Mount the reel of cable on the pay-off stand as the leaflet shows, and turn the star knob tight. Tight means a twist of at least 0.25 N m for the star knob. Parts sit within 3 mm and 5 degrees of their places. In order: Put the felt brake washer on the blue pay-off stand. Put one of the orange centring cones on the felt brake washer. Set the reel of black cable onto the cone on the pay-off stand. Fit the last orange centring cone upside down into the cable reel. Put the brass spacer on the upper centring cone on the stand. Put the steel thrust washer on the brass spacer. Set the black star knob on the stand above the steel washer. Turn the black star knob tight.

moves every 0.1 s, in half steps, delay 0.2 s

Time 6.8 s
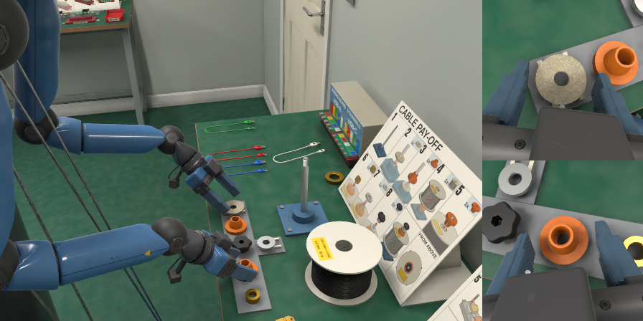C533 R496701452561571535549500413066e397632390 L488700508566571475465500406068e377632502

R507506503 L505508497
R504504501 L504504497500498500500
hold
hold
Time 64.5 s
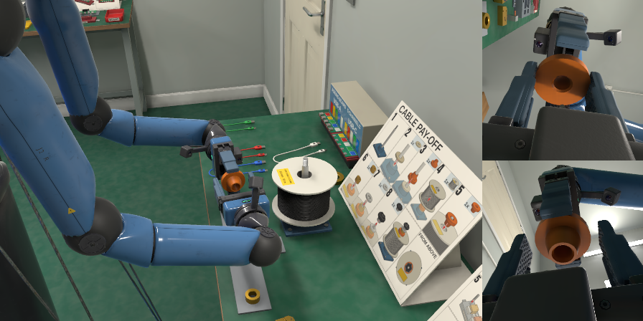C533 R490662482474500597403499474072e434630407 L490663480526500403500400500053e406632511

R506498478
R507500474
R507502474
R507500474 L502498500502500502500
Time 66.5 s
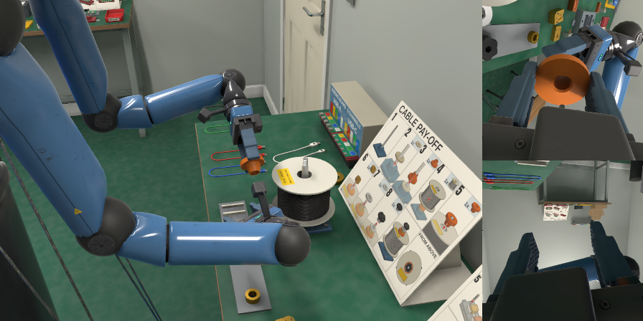C533 R493674461460543581416518449050e440629405 L503653485520554418510416447053e415631513

R503520475479486480500 L525492511526502505500
R504520472479486480500 L529494512528502506500
R504522471479486480500 L533496511528502506500
R504522471479486480500 L535496513530502506500
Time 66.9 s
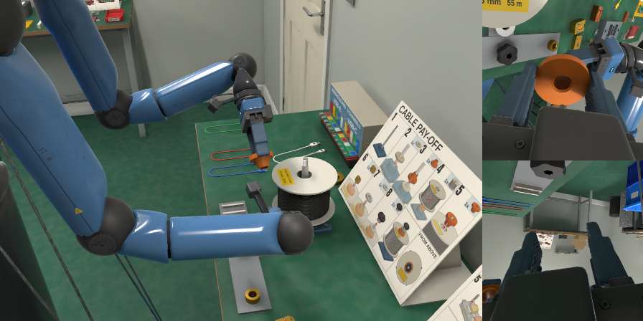C533 R494678456460561569425521437050e440629406 L509652488516570430512428431053e424629514

R504522471479486480500 L535494513530502506500
R504520471479484480500 L536494515530502506500
R504518471479484478500 L536494517530500506500
R504518471479486480500 L536492517530500506500
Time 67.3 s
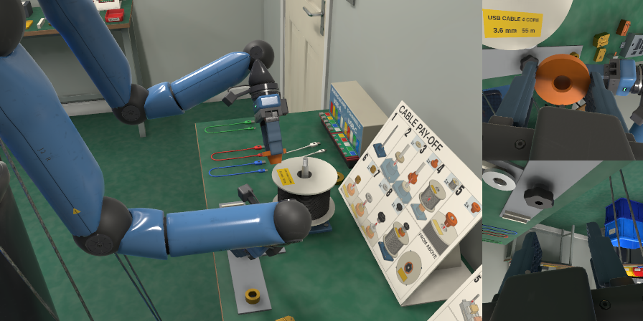C533 R495683449464576554436521426050e438629406 L517651491512584448514446417053e435625513

R504518472479486480500 L533492513528502506500
R505516474481486479500 L529494512526502507500
R505516476482488481500 L527496513524502505500
R504516479482488483500 L524496509521502504500
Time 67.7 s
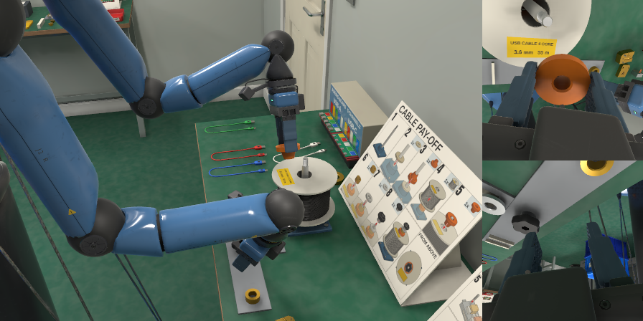C533 R496687443471588537448518416050e434630406 L524650494507594467515466407053e446620510

R504514481484488483500 L522498510519500502500
R504514481485490485500 L516500509517500503500
R505514483485490485500 L510500508515502503500
R505512485486490484500 L509502506513502503500
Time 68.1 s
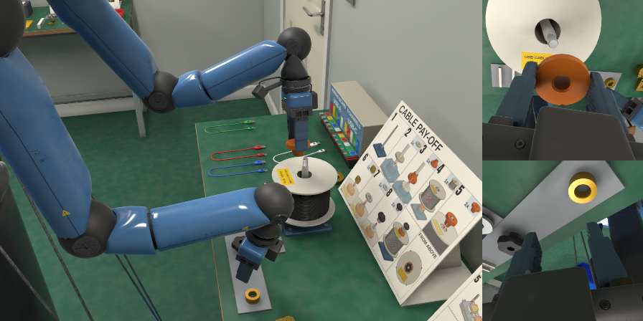C533 R498691438481595523458513410050e431631406 L530649496504598482516482403053e452617508

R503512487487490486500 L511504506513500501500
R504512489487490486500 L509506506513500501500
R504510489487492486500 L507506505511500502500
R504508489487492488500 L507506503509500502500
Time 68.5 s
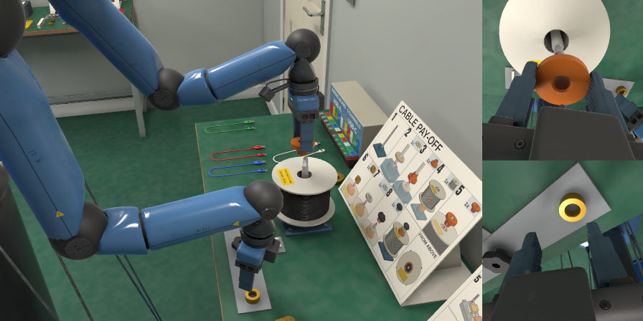C533 R499694435490599511466507406050e427631406 L532650498502600492515492401053e455615506

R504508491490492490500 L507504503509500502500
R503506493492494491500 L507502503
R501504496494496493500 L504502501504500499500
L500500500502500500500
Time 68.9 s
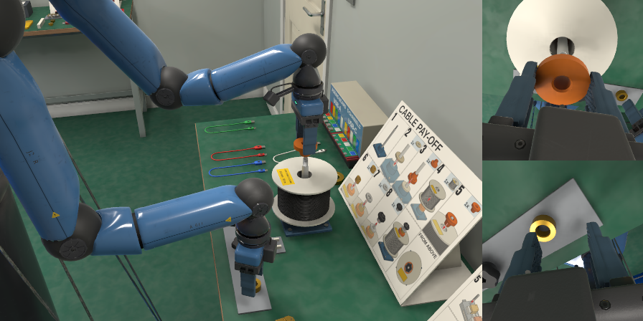C533 R500696433498600502472501404050e425631405 L534652498500600499515499401053e457613505

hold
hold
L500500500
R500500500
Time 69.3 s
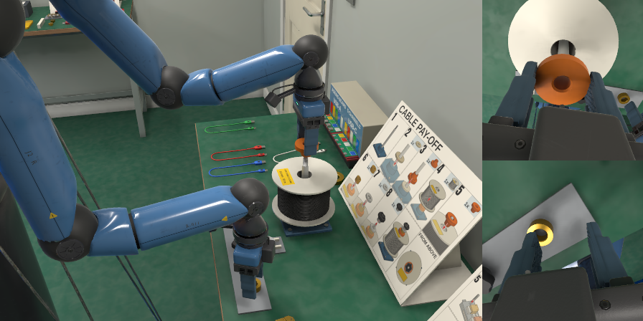C533 R500696432500600500473500404050e424631405 L534652498500600500515500401053e457613505

R500500502 L500500500
R501500504 L498502498
R499500506 L496504499
R500500510 L496506501
R501500514 L498506500
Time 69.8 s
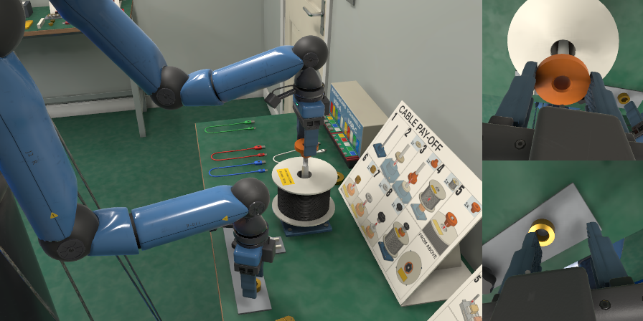C533 R500696433500600500473500404050e425631405 L534653498500600500515500401053e456613505

R499500516 L498508498
R499502516 L500510498
R499502516 L500512498
R501502514 L500514500
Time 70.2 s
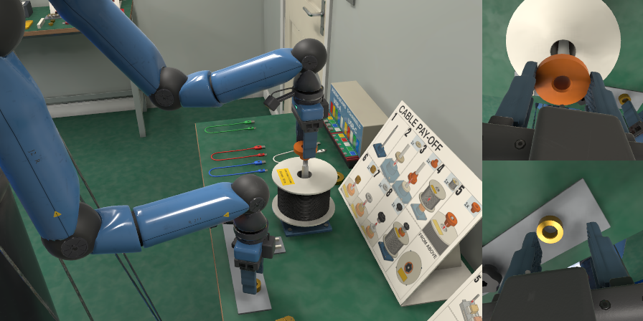C533 R500697436500600500473500404050e426631406 L533655498500600500515500401053e456614505

R501502512 L500516500
R500502508 L500518502
R499504506 L502520502
R501506504 L502520500
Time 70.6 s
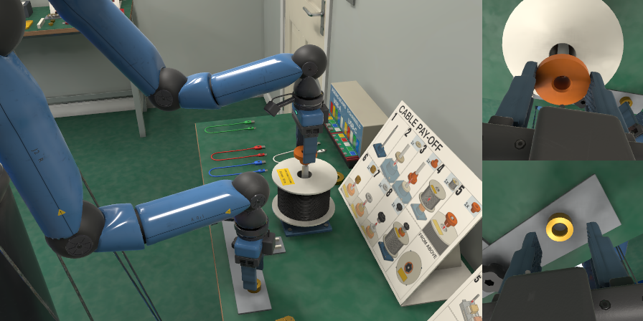C533 R500697439500600500473500404050e427631407 L534658498500600500515500401053e455614505

R500506500 L502518500
R500508500 L500518500
R500510500 L500516500
R500506502 L500514500
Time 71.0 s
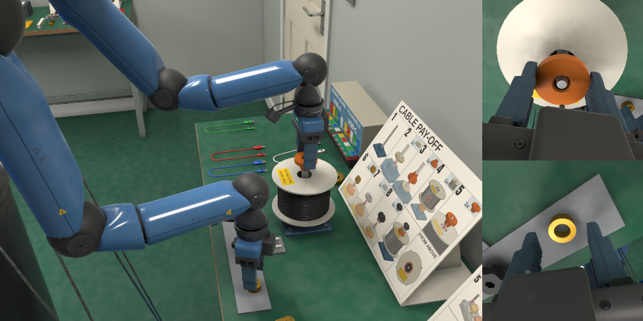C533 R500699439500600500473500404050e427631407 L534663498500600500515500401053e455614505

R500502502 L500512500
R500502500 L500512500
L500512500
L500512500
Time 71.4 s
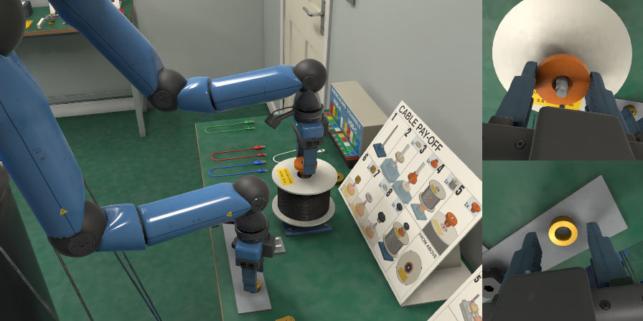C533 R500700440500600500473500404050e427631407 L534666498500600500515500401053e454615505

L500512500
L498510500
L498510500
L498508500
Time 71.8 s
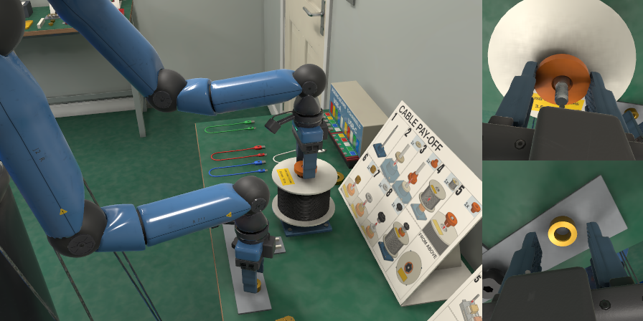C533 R500700439500600500473500404050e427631407 L534669498500600500515500401053e454615505

L498506498
L500506498
L500508498
L500504500
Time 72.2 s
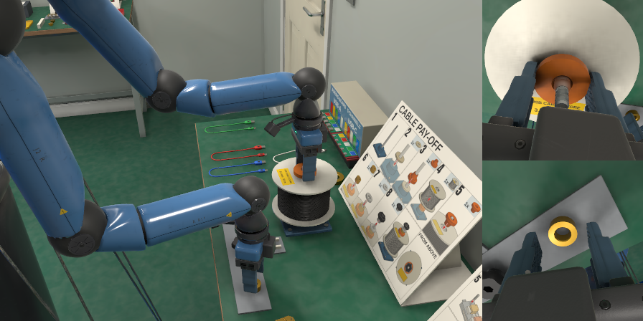C533 R500700439500600500473500404050e427631407 L534670498500600500515500401053e454615505

L500502500
L500502500
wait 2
R500502500 L500502500500500500517
R500504500
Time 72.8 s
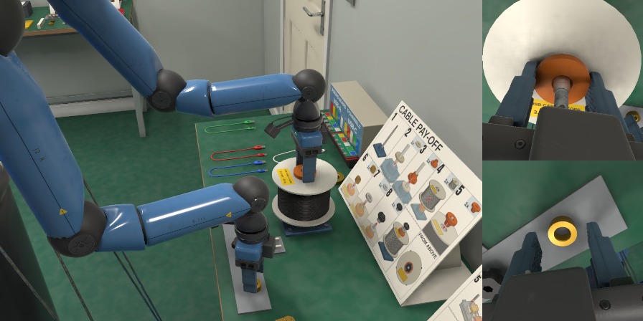C533 R500700439500600500473500404050e427631407 L534671498500600500515500401053e454615505

R500508502
R500510502498502502500
R500512502
R500512500500500500500
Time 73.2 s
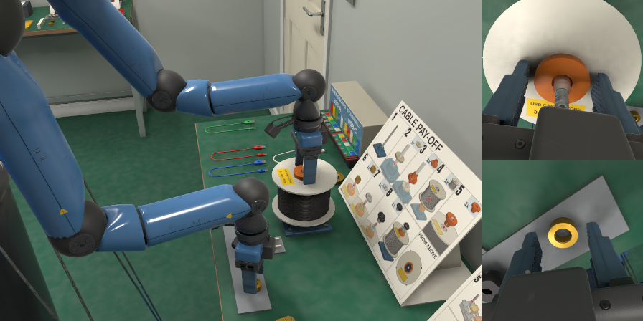C533 R500702440499600500473500404050e428631408 L534671498500600500515500401070e454615505

R498512500
R498510500
R500508500
R500506500
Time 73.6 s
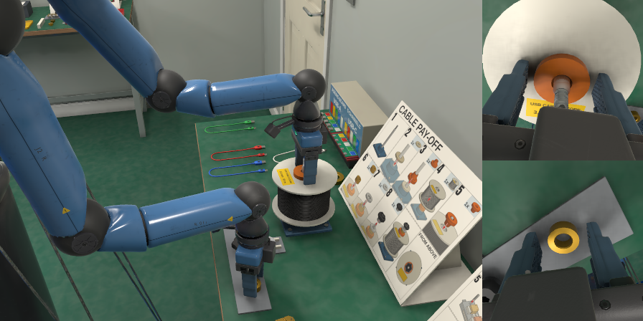C533 R500704440499600500473500404050e429631408 L534671498500600500515500401070e454615505

hold
hold
R500500500500500500471
hold
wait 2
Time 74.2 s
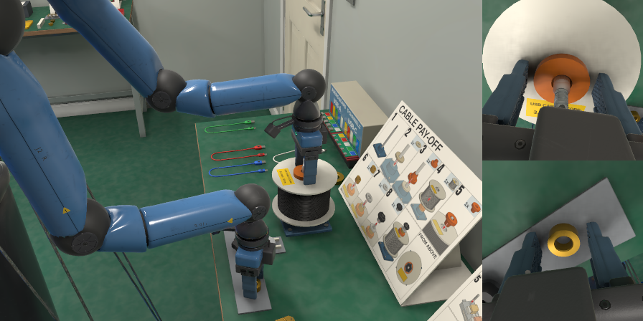C533 R500705440499600500473500404050e429631408 L534671498500600500515500401070e454615505

hold
hold
hold
hold
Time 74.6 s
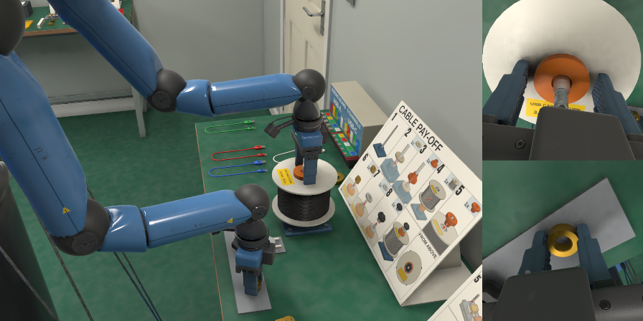C533 R500705440499600500473500404031e429631408 L534671498500600500515500401070e454615505

R500496500 L500494500
R500490502 L498486500
R502484502 L500474500
R502478502 L502464500
R502472502 L502458500
R500470502 L500456500
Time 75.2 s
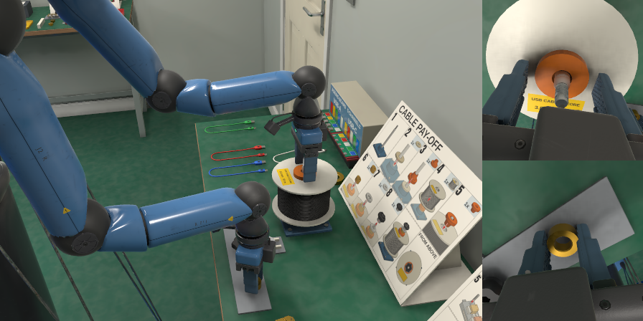C533 R500703440499600500473500404031e429631408 L534667498500600500515500401070e454615505

R503468504 L498458500
R503468505 L498464500
R501468506 L500472500
R499466504 L500482502
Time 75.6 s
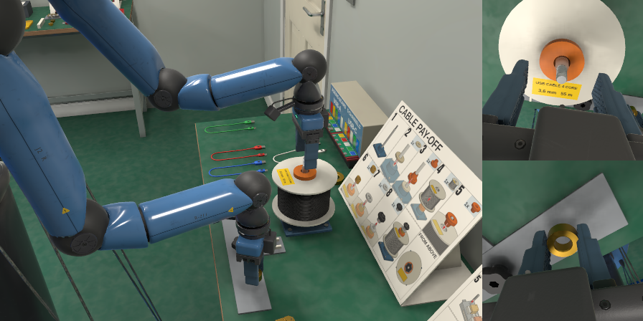C533 R501696441499600500473500404031e429631408 L534658498500600500515500401070e455614505

R504466507 L495490505
R506468511 L492496510500500498500
R510468516 L488500519501502496500
R513466522 L483500526503502493500
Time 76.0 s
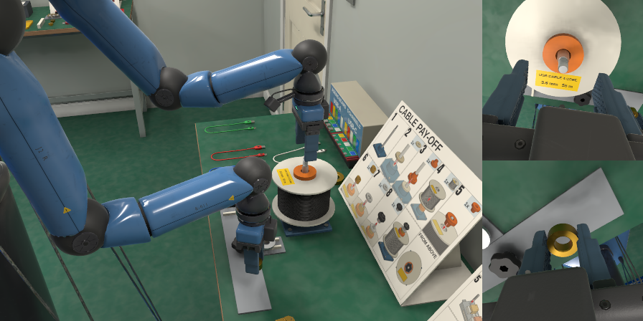C533 R502689442499600500473500404031e430631409 L533654499500600500515500401070e455614505

R514464528 L476500534502500491500
R514462530 L472502541502500489500
R517460531 L469500545501500487500
R518458535 L468498550501500487500
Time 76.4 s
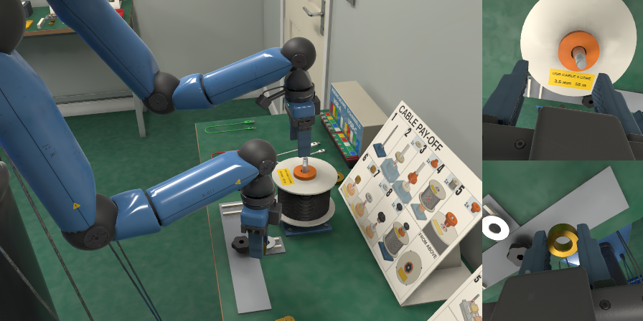C533 R504681447499600500473500404031e434630412 L529654505506600501514501401070e447619508

R518460535 L464500555501500487500
R522462534 L459502558503500487500
R522464538 L459504560503500485500
R520468539 L461504559503500485500
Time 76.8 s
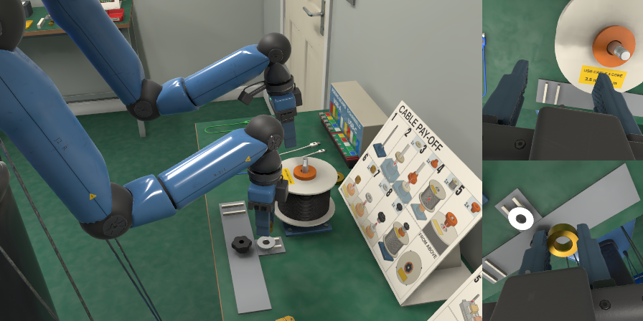C533 R509673455499600500473499404031e441627417 L521654517516599502514500401070e435625512

R518474537 L463504559503500485500
R518478535 L465502556503500485500
R518480535 L464500553501500487500
R520478537 L466498550501500487500
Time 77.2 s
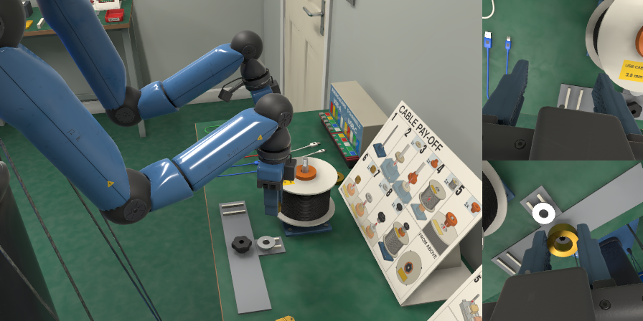C533 R513666463499600500473499404031e448624422 L513655530528596504514500401070e423629514

R522478538 L467498548503500487500
R524480538 L470500543504500489500
R525480542 L477502536502500491500
R526482544 L484500530501500494500
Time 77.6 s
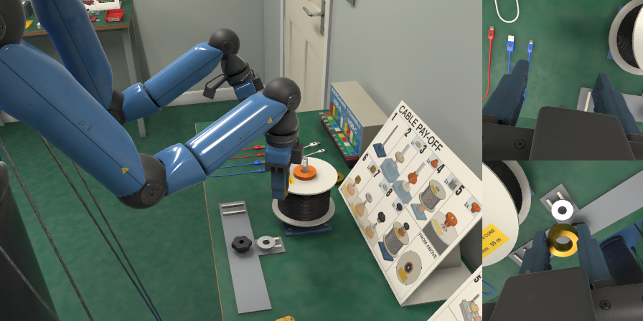C533 R518662471499600500473499404031e455620428 L506655541537593505514500401070e413631514

R526484546 L488498521501500496500
R526486546 L492500512502498498500
R526484544 L495500505
R523484540 L498500500500500500500
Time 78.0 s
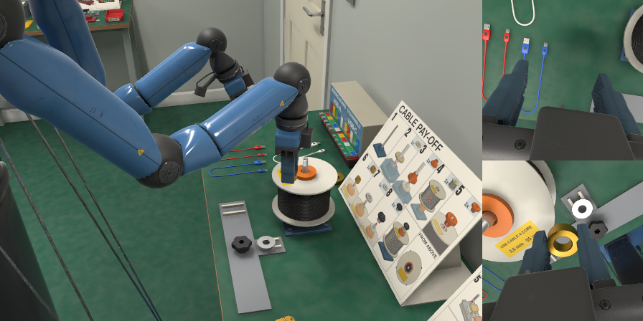C533 R524658481499600499473499404031e462613436 L503655547541591506514500401070e410631513

R520486535
R515488532
R514492526
R511496522
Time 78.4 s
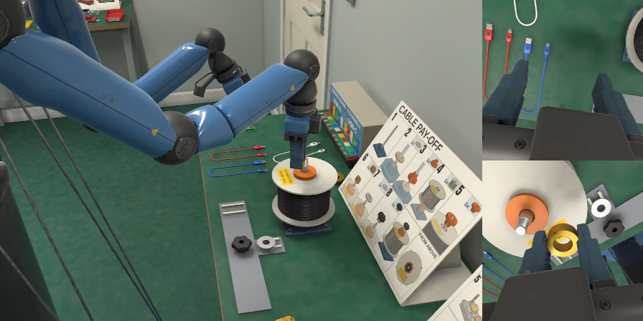C533 R529655490499600499473499404031e467606442 L502655547541591506514500401070e410631513

R510498518
R510500516
R507504515
R505506513
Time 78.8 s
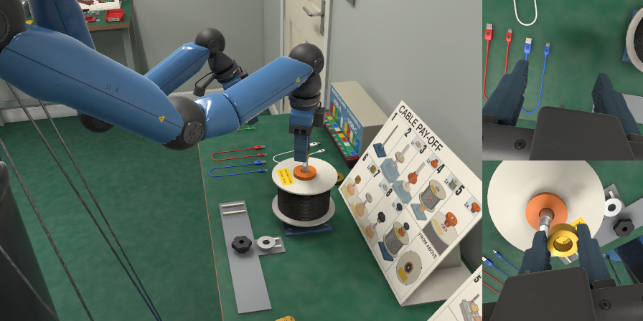C533 R532655494499600500473499404031e470602445 L502655547541591506514500401070e410631513

R504506511
R506508509
R505508505
R503504504
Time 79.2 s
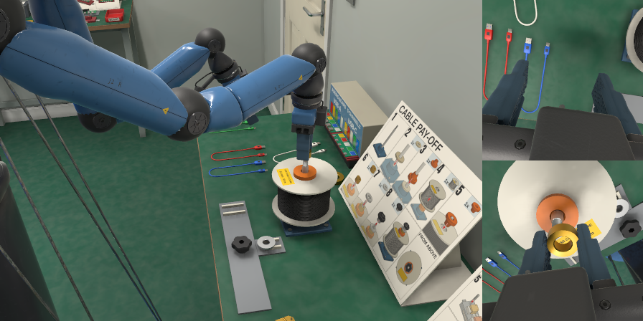C533 R533657497499600500473499404031e471599447 L502655547541591506514500401070e410631513

hold
L498498500
hold
hold
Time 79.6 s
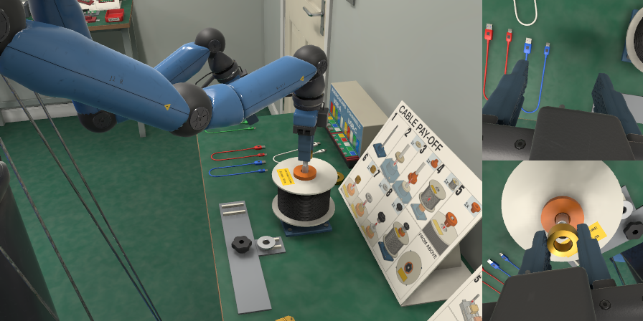C533 R533657498499600500473500404031e472598447 L502655547541591506514500401070e410631513

L500500500
R500500500
R500502500
R500504500
R500504500
R500504500
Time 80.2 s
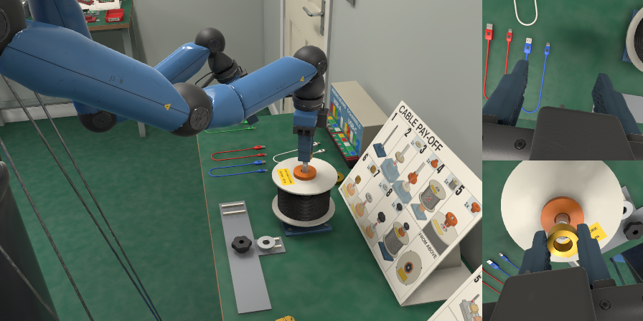C533 R533658498499600500473499404031e472598447 L502655547541591506514500401070e410631513

R500506500
R500510500
R500512500
R500512500
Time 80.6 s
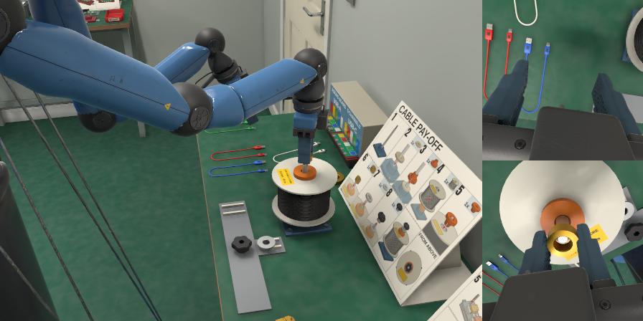C533 R534660498499600500473500404031e472598447 L502655547541591506514500401070e410631513

R500510500
R500510500
R500512502
R500512502
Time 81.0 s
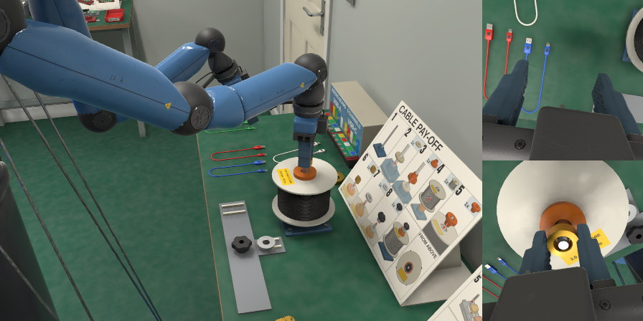C533 R534663498499600500473499404031e472598448 L502655547541591506514500401070e410631513

R500512500
R500512500
R500510500
R500508500
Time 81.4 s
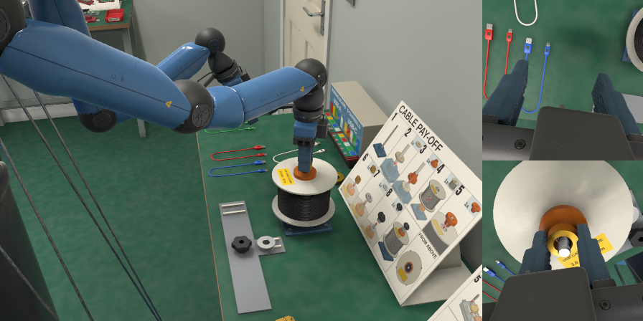C533 R534666498499600500473499404031e473597448 L502655547541591506514500401070e410631513

R500506500
R500506500
hold
hold
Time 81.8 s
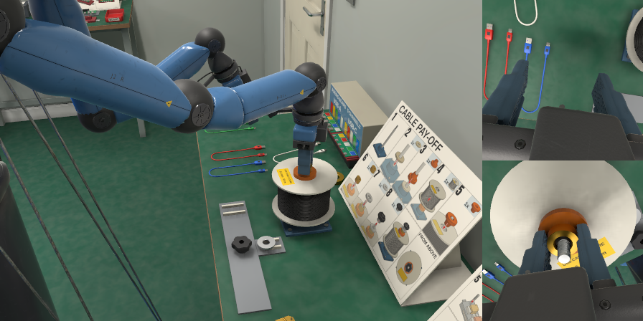C533 R534668498499600500473499404031e473597448 L502655547541591506514500401070e410631513

hold
hold
R500498500500500500527
hold
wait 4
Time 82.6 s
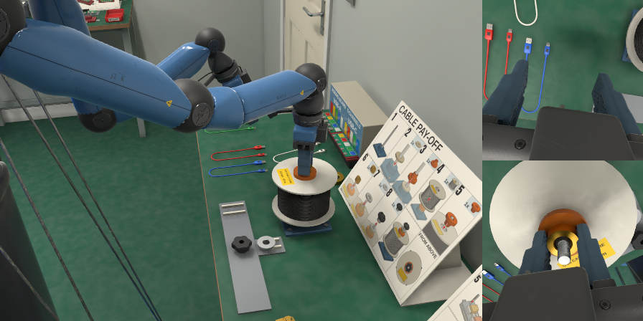C533 R534668498499600500473500404040e473597448 L502655547541591506514500401070e410631513

hold
hold
R500494500
R500484500
R500474500
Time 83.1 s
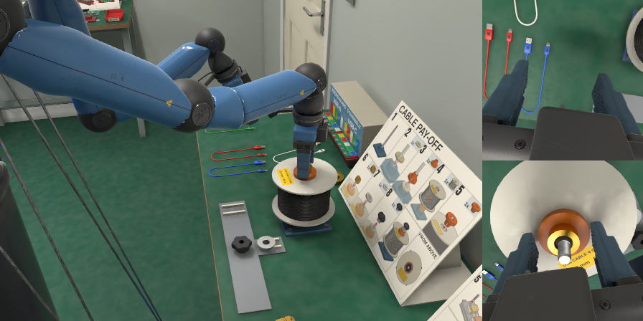C533 R534667498499600500473499404058e473597448 L502655547541591506514500401070e410631513

R500466498
R500462500
R500464502
R498470502
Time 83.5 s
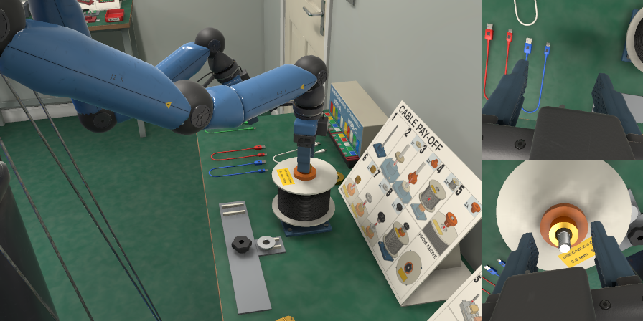C533 R534661498499600500473500404058e472598448 L502655547541591506514500401070e410631513

R498480498
R494490491500498500500
R488498484500496500500
R479502476500494500500
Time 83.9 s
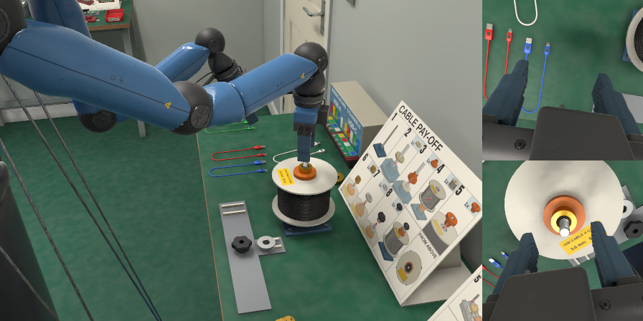C533 R534656498499600500473500404058e471599447 L502655547541591506514500401070e410631513

R471506467500490500500
R463510459500488500500
R458510454500486500500
R453512453498486500500
